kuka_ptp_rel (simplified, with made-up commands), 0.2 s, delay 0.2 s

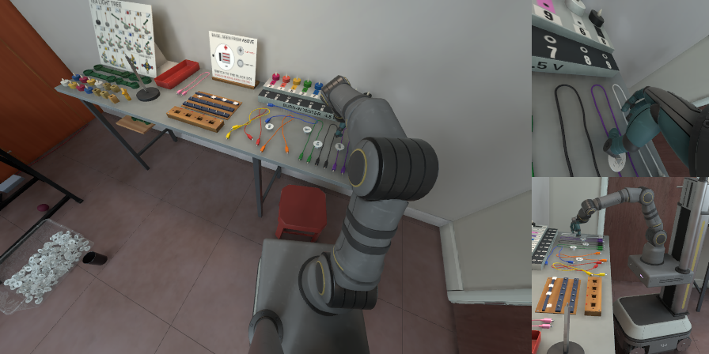R joints -3 20 0 88 -40 69 93, 524 -83 26, 0 -2 -100, 24 -97 2, 23, tips 13 15 90, 13 64 92, 5 37 62. Torso joints 240. Base. Camera 11 165 479, 56 5 -83, 9 -100 0

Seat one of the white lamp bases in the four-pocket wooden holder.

PTP_REL {A1 -0.92, A2 -1.85, A3 0.43, A4 2.25, A5 0.07, A6 1.06, A7 1.31}
GRIP(22.7)
